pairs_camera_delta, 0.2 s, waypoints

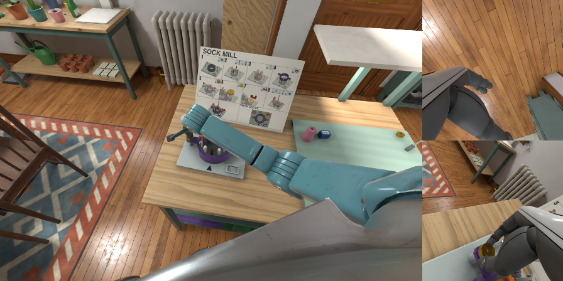R -86 -18 720, 0 60 80, -30 -77 57, 12, tips 14 28 124, 16 64 126, 6 45 69. L -248 861 347, 15 92 -36, 18 -39 -90, 96, tips 15 12 123, 21 -106 124, 4 -106 125. Base. Head -21 54. Camera 1427, 0 -59 -81

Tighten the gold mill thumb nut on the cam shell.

R: position x=+0 y=+0 z=+0 rotation rx=-0.1 ry=+0.0 rz=+0.0 grip=+5 thumb thumb_x=+1 thumb_y=-5 thumb_z=+0 index index_x=-1 index_y=+4 index_z=+0 middle middle_x=+0 middle_y=+0 middle_z=-1 | L: position x=+0 y=+0 z=+0
